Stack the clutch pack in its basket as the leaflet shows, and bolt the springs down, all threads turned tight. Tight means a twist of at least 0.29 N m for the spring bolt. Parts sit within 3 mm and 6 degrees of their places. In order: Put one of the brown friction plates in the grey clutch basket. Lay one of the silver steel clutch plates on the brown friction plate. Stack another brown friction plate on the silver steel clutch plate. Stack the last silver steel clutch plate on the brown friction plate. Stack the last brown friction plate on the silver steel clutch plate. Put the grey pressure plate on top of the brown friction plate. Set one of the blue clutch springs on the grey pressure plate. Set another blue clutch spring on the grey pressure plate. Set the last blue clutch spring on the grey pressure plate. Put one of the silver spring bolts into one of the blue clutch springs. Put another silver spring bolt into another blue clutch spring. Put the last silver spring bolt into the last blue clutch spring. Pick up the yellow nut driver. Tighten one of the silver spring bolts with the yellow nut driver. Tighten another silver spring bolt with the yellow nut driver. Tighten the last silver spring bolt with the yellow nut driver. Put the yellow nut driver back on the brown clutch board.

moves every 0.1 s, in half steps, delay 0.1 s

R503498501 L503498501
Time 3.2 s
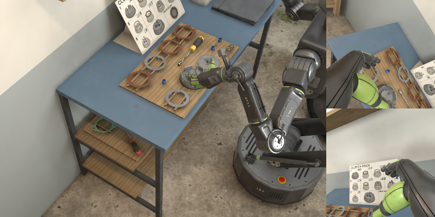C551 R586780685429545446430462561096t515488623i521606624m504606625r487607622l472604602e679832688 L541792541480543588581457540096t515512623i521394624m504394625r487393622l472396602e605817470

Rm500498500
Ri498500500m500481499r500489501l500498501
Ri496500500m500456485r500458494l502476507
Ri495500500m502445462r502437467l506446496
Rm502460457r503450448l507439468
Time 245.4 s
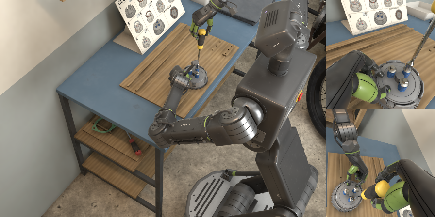C551 R543789588500600501402500481028t514523625i524567626m507565626r490540566l478539559e641744606 L532842577551576540560501420011t518472624i517436625m507456573r490459565l479461559e502800464

R499498496499588503500t503519495r500500497l501501497
R501498497500588500500t503519495i498488497m500492497r500500497
R499496498500592500500l500500498
R497496499500598500500r500500497l500500498
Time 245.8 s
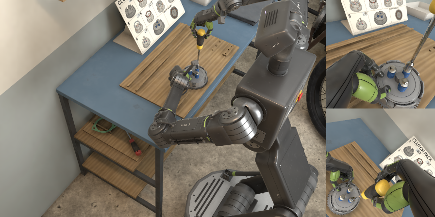C551 R543789588500600500410500544026t514525624i524567626m506565625r490540562l479540556e634741607 L532842577551576540560501420011t518472624i517436625m507456573r490459565l479461559e502800464

R499498496500604500500
R499498496500610500500r500500497l500501498e382460496
R499498498500612500500e381458486
R501498497499612498500r500501498l500501498e391444472
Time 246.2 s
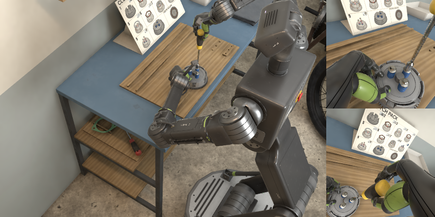C551 R543789588499600500467500595026t514525624i524567626m506565625r491540559l479540553e611734607 L532842577552576540560501420011t518472624i517436625m507456573r490459565l479461559e502800464

R501498497499612498500t502512497i499492498m500495498l500500499e403422457
R501498497499612498500t500503500i500498500m500499500r500500501l500500501e415426451
R501498497499586498500t500499500i500502500m500502500
R501498497499504498500t500497500i500504500m500504500e495484491
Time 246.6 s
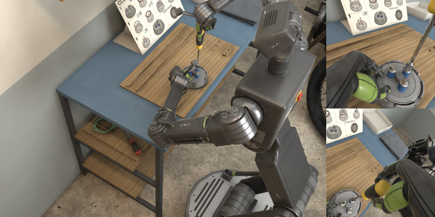C551 R543789588499600501546500589028t514523625i524567626m506566625r491540558l478541553e594721599 L532842577552576540560501420011t518472624i517436625m507456573r490459565l479461559e502800464

R502498499499426498500t501494500i499509500m500507500r500500501l500499501
R504496499502394499500t501489500i499512499m500512500r500500503l501498503
R504496499502390499500t501494500i500508499m500509500r500500504l500499504e594514527
R501498497502388499500r499500504
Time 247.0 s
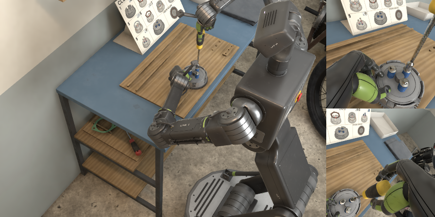C551 R543789588500600500507500600042t515518625i523576626m506573625r491540560l479540555e603721601 L532842577552576540560501420011t518472624i517436625m507456573r490459565l479461559e502800464

R501498497499390498500i500499500r499501503l500500503
R501500497499394498500i500499500r500500502e615552515
R499498498500398500500r500500502
R499498498501404502500
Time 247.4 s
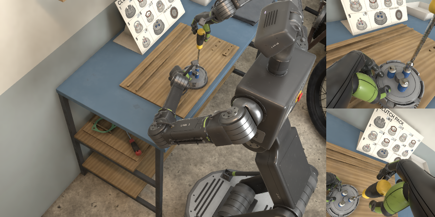C551 R543789588501600500433501574049t515515625i523579625m506578625r490541565l479539559e627729606 L532842577552576540560501420011t518472624i517436625m507456573r490459565l479461559e502800464

R500498500501412502500
R500498500500416500500e539524495
R500498500500418500500
R497496499500420500500
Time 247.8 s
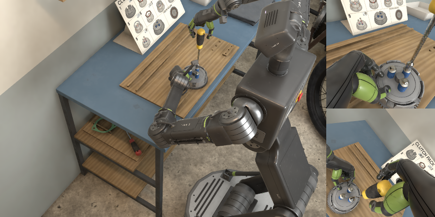C551 R543789588501600501400500507048t515515625i524578625m506579625r490540566l479539559e641738605 L532842577551576540560501420011t518472624i517436625m507456573r490459565l479461559e502799464

R499498498500420500500e487520506
R499498498500418500500e470526510
R500500500500414500500e458526512
R499500498500404500500
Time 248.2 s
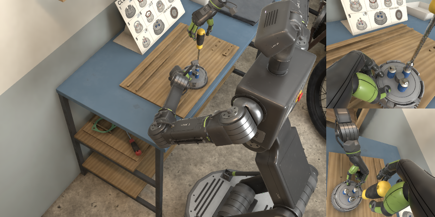C551 R543789588500600501414500449048t515515625i524578625m506579625r490540566l479539559e635742607 L532842577552576540560501420011t518472624i517436625m507456573r490459565l479461559e502800464

R501498497500408500500t500506500i500494500m500494500
R499498496500480500500t500512500i500488500m500488500
R499498498500560500500t500512500i500488500m500488500
R506498498500594500500t500512500i500489500m500489500
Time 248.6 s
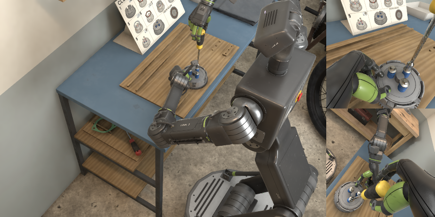C551 R542789588500600500435500424032t515523625i524570626m506570626r490540566l479539559e632743608 L532842577552576540560501420011t518473624i517437625m507456573r490459565l479461559e502800464

R503496497501594502500t500503499i500499499m500499499
R499496496501588502500t502510497i499497499m500497498r500500498l500500498
R497498497499584503500t503517495i499495498m499495497r500500497l501500497e519492494
R497496497499584503500i499493498m499493497
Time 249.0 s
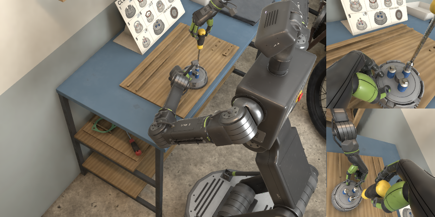C551 R543789588501600501403501475028t514525625i524568625m507568625r490540565l479539559e640744606 L532842577551576540560501420011t518472624i517436625m507456573r490459565l479461559e502800464

R501496497501586502500t502517496i499490498m499490497r500500497l501501497
R501496497501588502500m500490497r500500497
R499496496498592501500l500500498
R497496497498598501500t502517495r500500497l500500498
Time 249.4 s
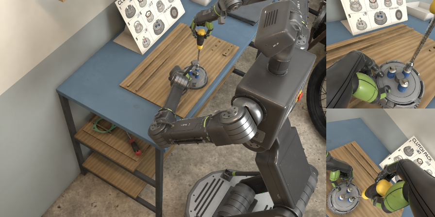C551 R543789588500600500410500544026t515526624i524567626m506567625r490540561l479540555e634740607 L532842577552576540560501420011t518472624i517436625m507456573r490459565l479461559e502800464

R497498497500604500500
R499498498500610500500r500501497l500501498e382464496
R499498498500612500500e381462486
R501498497499612498500e387448471
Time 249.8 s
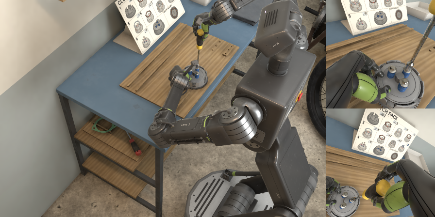C551 R543789588499600500468500595026t515526624i524567626m506567625r490541558l479540552e611733607 L532842577552576540560501420011t518472624i517436625m507456573r490459565l479461559e502800464

R501498497499610496500t501511497i499494498m500494498e400424456
R501498497499612498500t500503500i500499500m500499500e414416445
R501496497499600498500t500499500i500502500m500502500r500500501e434446455
R501496497499558498500t500497500i500504500m500504500
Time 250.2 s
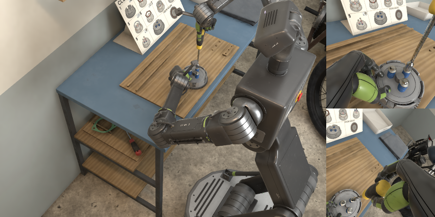C551 R543790588499600500538500592027t515525624i524567625m506567625r490541557l478541552e597721599 L532842577552576540560501420011t518472624i517436625m507456573r490459565l479461559e502800464

Rt501494500i500508500m500506500l500499501
Rt501490500i500511500m500510500r500499504l500500503
Rt500493500i499508500m500508500l500499503
Ri499503500m500504500
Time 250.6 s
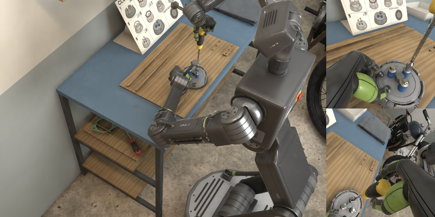C551 R543789588500600500561500580045t515517625i524577626m506576626r490540560l478540554e592718597 L532842577552576540560501420011t518472624i517436625m507456573r490459565l479461559e502800464

Rr500500502l501498503
R499498498500486500500r500500502
R501498497500446500500r500500502l501499502
R502498499500408500500r500500502l500500502e557498518
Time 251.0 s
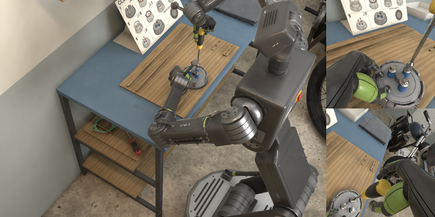C551 R543789588500600500557500582049t515515625i524578626m506579626r490540563l479538557e593718597 L532842577552576540560501420011t518472624i517436625m507456573r490459565l479461559e502800464

R502498499502390499500r500500502
R502498499502390499500
R501498497500390500500r500500501l500501501e608528526
R501498497500390500500
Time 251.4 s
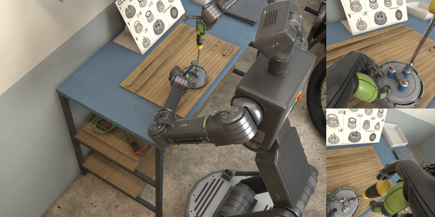C551 R543789588500600500486500599049t515515625i523578626m506578626r490540565l479538559e608720602 L532842577552576540560501420011t518472624i517436625m507456573r490459565l479461559e502800464

R501496497502394499500
R502498499502400499500e603554509
R500498500500408500500
R499498498498414501500
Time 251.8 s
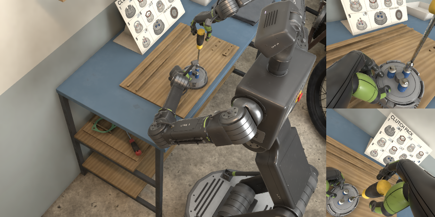C551 R543789588501600501415500553049t515515625i523578626m506578626r490540566l479539560e635732605 L532842577551576540560501420011t518472624i517436625m507456573r490459565l479461559e502800464

R499498498498418501500
R498498501500420500500
R498498501500420500500
R500498500500420500500e492526507
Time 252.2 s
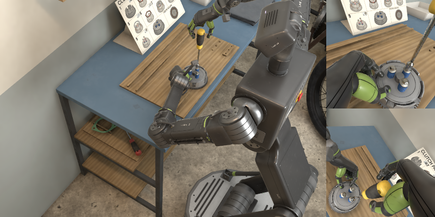C551 R543789588501600501400501494049t515515625i523578626m506578626r490540566l479539560e640737605 L532842577552576540560501420011t518472624i517436625m507456573r490459565l479461559e502800464

R500498500500418500500e474532511
R501500497500414500500
R499498498500404500500
R499496498500404500500t500505500i500495500m500495500
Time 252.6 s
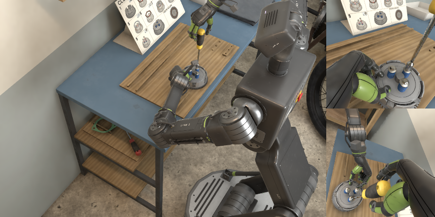C551 R543789588500600501423500437049t515515625i523578626m506578626r490540566l479539560e632742608 L532842577552576540560501420011t518472624i517436625m507456573r490459565l479461559e502800464

R499498496500468500500t500512500i500487500m500487500
R499500496500550500500t500512500i500487500m500487500
R506498498500588500500t500511500i500493500m500489500
R505496496501592502500t501499500
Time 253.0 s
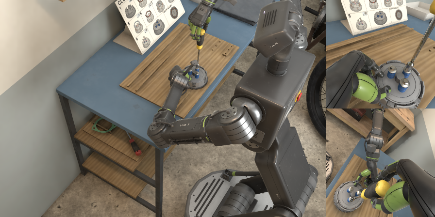C551 R543789588500600500425501434028t514524625i524567626m506567626r490540566l479539560e635743607 L532842577552576540560501420011t518473624i517436625m507456573r490459565l479461559e502800464

R499496496501588502500t502506498i499495498m500497498l500500499
R497498497499586503500t502514496i499492498m500495497r500500498l500500497
R497498497499584503500t502520494i499491497m499494496r500500497l501500497
R499496498501584502500t502518495
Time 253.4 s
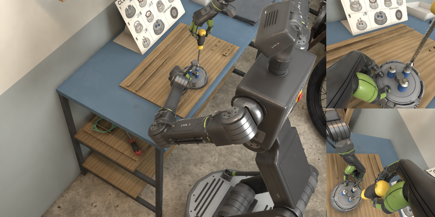C551 R543789588500600500400500493026t514525624i524566626m507565625r491540565l479539558e641743606 L532842577552576540560501420011t518472624i517436625m507456573r490459565l479461559e502800464

R499496498500586500500t503518495i499490497m499492497r500500497l501501498
R499496498498590501500i499489497r500500497l500500498
R499496496498598501500l500500498e427466508
R499496496500602500500r500500497l500500498
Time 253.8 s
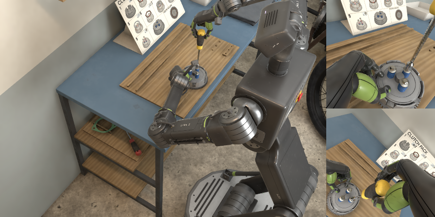C551 R543790588500600500417500555025t514526624i524566625m506565625r491540561l479539555e631739607 L532842577552576540560501420011t518472624i517436625m507456573r490459565l479461559e502800464

R499496498502604499500
R499496498500604500500r499501497l500501498e387468490
R499498498500604500500t503516496i498490498m500493498e391456478
R499498498499604498500t501507499i499496499m500497499r500501500e398432463
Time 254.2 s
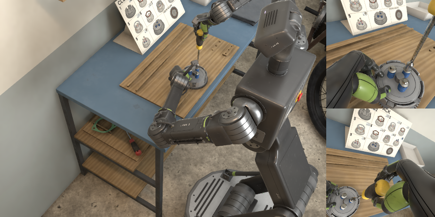C551 R543789588499600500469500595025t514525624i525566625m506565625r490540558l479540553e614733607 L532842577552576540560501420011t518472624i517436625m507456573r490459565l479461559e502800464

R501498497499602498500t500499500i500501500m500501500r501499501l500499501e413418450
R501496497499574498500t500498500i500503500m500503500e443438458
R501496497499534498500t500496500i500505500m500505500r500499501
Rt501490500i500512500m500512500r500500502l500500502
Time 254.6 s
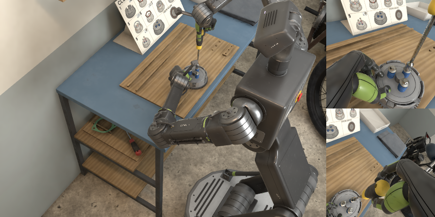C551 R543789588499600501538500592030t513523624i525568626m506567625r491539559l478539553e597719598 L532842577552576540560501420011t518472624i517436625m507456573r490459565l479461559e502800464

Rt501492500i500510500r500500502l500500503
Rt501495500r499501504
Ri499501500
Rr500500502l500500502
